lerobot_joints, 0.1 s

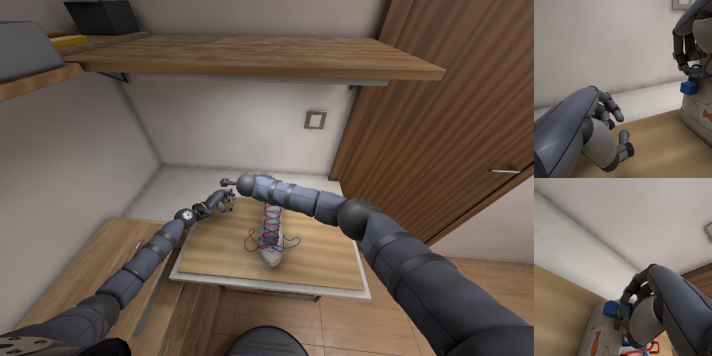R joints 65 -4 -88 64 21 -84 82, 618 57 984, 9 -17 -98, 98 -18 12, 0, tips 17 37 106, 19 53 108, 7 45 63, -10 43 57, -22 41 52. L joints 14 31 -24 79 90 -21 -23, 608 192 923, 31 -62 -72, -91 1 -41, 5, tips 17 -32 106, 18 -62 108, 7 -43 74, -10 -40 66, -21 -39 60. Torso joints 845. Base. Camera 129 6 1560, 71 6 -70, 8 -100 0
{"right_j1.pos": 65.5, "right_j2.pos": -3.5, "right_j3.pos": -87.6, "right_j4.pos": 64.2, "right_j5.pos": 21.3, "right_j6.pos": -84.3, "right_j7.pos": 82.0, "right_grip.pos": 0, "right_thumb_x.pos": 17.3, "right_thumb_y.pos": 37.3, "right_thumb_z.pos": 105.7, "right_index_x.pos": 19.0, "right_index_y.pos": 53.3, "right_index_z.pos": 107.8, "right_middle_x.pos": 6.5, "right_middle_y.pos": 44.5, "right_middle_z.pos": 62.8, "right_ring_x.pos": -10.0, "right_ring_y.pos": 43.0, "right_ring_z.pos": 56.7, "right_little_x.pos": -21.8, "right_little_y.pos": 41.3, "right_little_z.pos": 51.6, "left_j1.pos": 14.5, "left_j2.pos": 31.1, "left_j3.pos": -24.1, "left_j4.pos": 78.5, "left_j5.pos": 89.7, "left_j6.pos": -20.8, "left_j7.pos": -23.2, "left_grip.pos": 5, "left_thumb_x.pos": 17.2, "left_thumb_y.pos": -32.4, "left_thumb_z.pos": 106.2, "left_index_x.pos": 17.9, "left_index_y.pos": -61.5, "left_index_z.pos": 108.1, "left_middle_x.pos": 6.6, "left_middle_y.pos": -43.1, "left_middle_z.pos": 74.1, "left_ring_x.pos": -9.9, "left_ring_y.pos": -40.2, "left_ring_z.pos": 66.2, "left_little_x.pos": -21.2, "left_little_y.pos": -38.9, "left_little_z.pos": 59.6, "t1.pos": 845.5, "forward.pos": 0.0, "left.pos": 0.0, "turn_left.pos": 0.0}

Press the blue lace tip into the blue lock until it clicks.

{"right_j1.pos": 64.9, "right_j2.pos": -3.8, "right_j3.pos": -87.9, "right_j4.pos": 63.2, "right_j5.pos": 21.2, "right_j6.pos": -83.6, "right_j7.pos": 82.1, "right_grip.pos": 0, "right_thumb_x.pos": 20.6, "right_thumb_y.pos": 58.8, "right_thumb_z.pos": 91.7, "right_index_x.pos": 23.7, "right_index_y.pos": 33.2, "right_index_z.pos": 92.6, "right_middle_x.pos": 6.5, "right_middle_y.pos": 44.6, "right_middle_z.pos": 62.7, "right_ring_x.pos": -10.1, "right_ring_y.pos": 43.1, "right_ring_z.pos": 56.4, "right_little_x.pos": -21.5, "right_little_y.pos": 41.3, "right_little_z.pos": 51.7, "left_j1.pos": 14.6, "left_j2.pos": 31.0, "left_j3.pos": -24.1, "left_j4.pos": 78.3, "left_j5.pos": 89.8, "left_j6.pos": -20.9, "left_j7.pos": -23.2, "left_grip.pos": 6, "left_thumb_x.pos": 17.2, "left_thumb_y.pos": -32.3, "left_thumb_z.pos": 106.3, "left_index_x.pos": 18.1, "left_index_y.pos": -61.9, "left_index_z.pos": 108.1, "left_middle_x.pos": 6.6, "left_middle_y.pos": -43.2, "left_middle_z.pos": 74.2, "left_ring_x.pos": -10.0, "left_ring_y.pos": -40.7, "left_ring_z.pos": 65.7, "left_little_x.pos": -20.9, "left_little_y.pos": -38.9, "left_little_z.pos": 59.5, "t1.pos": 845.0, "forward.pos": 0.0, "left.pos": 0.0, "turn_left.pos": 0.0}
